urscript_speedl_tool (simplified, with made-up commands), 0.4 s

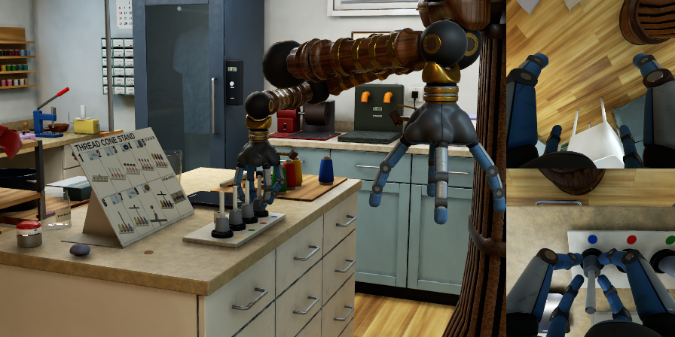R 17 453 2070, 0 100 0, -93 0 -38, 48, tips 0 -33 179, 34 0 179, 0 34 179, -33 0 179. L 335 279 1265, 0 100 0, 18 0 98, 195, tips 0 110 179, 110 0 179, 0 -110 179, -110 0 179. Base. Camera 1376, 0 17 99, 100 0 0

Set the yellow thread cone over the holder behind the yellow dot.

right: speedl(in_tool([-0.010, -0.009, -0.148, 0.00, 0.00, 0.00]), a=5)
right: rq_move(193)
right: set_thumb([0.000, 0.000, 0.000])
right: set_index([0.000, 0.000, 0.000])
right: set_middle([0.000, 0.000, 0.000])
right: set_ring([0.000, 0.000, 0.000])
left: speedl(in_tool([0.000, 0.000, 0.000, 0.00, 0.00, 0.00]), a=5)
left: rq_move(0)
left: set_thumb([0.000, 0.000, 0.000])
left: set_index([0.000, 0.000, 0.000])
left: set_middle([0.000, 0.000, 0.000])
left: set_ring([0.000, 0.000, 0.000])
set_base([0.000, 0.000, 0.000])
